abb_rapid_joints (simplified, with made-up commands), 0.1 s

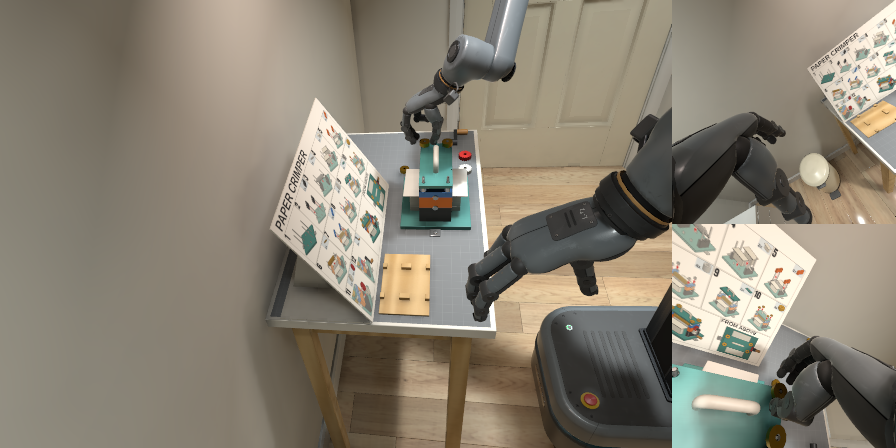R joints 97 59 -123 114 50 -56 119, 584 -171 950, -7 3 -100, 91 -41 -8, 30, tips 17 23 123, 26 70 125, 6 70 124, -13 40 67. L joints -25 87 38 105 -92 67 -172, 479 427 1158, 0 -1 -100, -100 -1 0, 96, tips 17 13 122, 29 -106 123, 6 -107 125, -18 -107 121. Torso joints 728. Base. Camera 604 778 1609, 17 -70 -69, -99 -10 -14
T_ROB_R: MoveAbsJ [97.4,59.0,-122.6,114.4,49.6,-55.7,119.2], v10, fine, tool0;
T_ROB_R: g_MoveTo 30.3;
T_ROB_R: Set_thumb [16.6,23.3,123.4];
T_ROB_R: Set_index [25.6,70.1,124.8];
T_ROB_R: Set_middle [5.6,70.1,124.2];
T_ROB_R: Set_ring [-13.1,40.1,66.6];
T_ROB_L: MoveAbsJ [-25.5,87.4,38.1,104.8,-91.7,67.0,-172.2], v10, fine, tool0;
T_ROB_L: g_MoveTo 96.0;
T_ROB_L: Set_thumb [16.9,12.7,122.0];
T_ROB_L: Set_index [29.1,-106.0,123.5];
T_ROB_L: Set_middle [5.6,-106.9,124.6];
T_ROB_L: Set_ring [-18.0,-107.0,121.0];
Set_torso [728.1];
Set_base [0.0,0.0,0.0];

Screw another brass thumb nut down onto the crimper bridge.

T_ROB_R: MoveAbsJ [93.9,66.2,-124.9,115.6,30.1,-39.1,104.9], v300, fine, tool0;
T_ROB_R: g_MoveTo 30.4;
T_ROB_R: Set_thumb [16.7,22.9,123.5];
T_ROB_R: Set_index [25.9,70.7,124.6];
T_ROB_R: Set_middle [5.6,70.0,124.3];
T_ROB_R: Set_ring [-13.2,40.0,66.3];
T_ROB_L: MoveAbsJ [-25.5,87.4,38.1,104.9,-91.9,66.9,-172.1], v10, fine, tool0;
Set_torso [729.0];
